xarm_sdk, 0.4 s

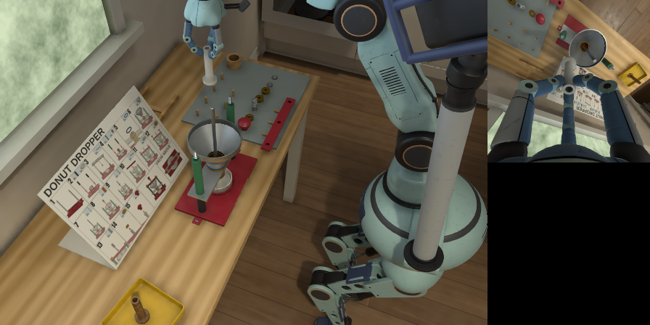R 515 32 437, 1 0 -100, 1 100 0, 16, tips 0 -16 146, 14 8 146, -14 8 146. Base. Camera 86 862 1120, 24 -60 -77, -93 -37 0
arm.set_servo_cartesian([514.7, 31.9, 436.7, 179.9, 0.7, 179.6])
arm.set_gripper_position(95)
arm.move_thumb(0.0, -15.6, 145.9)
arm.move_index(13.9, 8.0, 145.6)
arm.move_middle(-14.2, 7.9, 146.2)
base.move(0.0, 0.0, 0.0)

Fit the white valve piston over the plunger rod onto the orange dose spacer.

arm.set_servo_cartesian([501.2, 75.7, 443.1, 179.6, 0.5, 179.6])
arm.set_gripper_position(5)
arm.move_thumb(0.0, -11.4, 143.9)
arm.move_index(8.6, 6.0, 143.5)
arm.move_middle(-8.2, 3.8, 143.1)
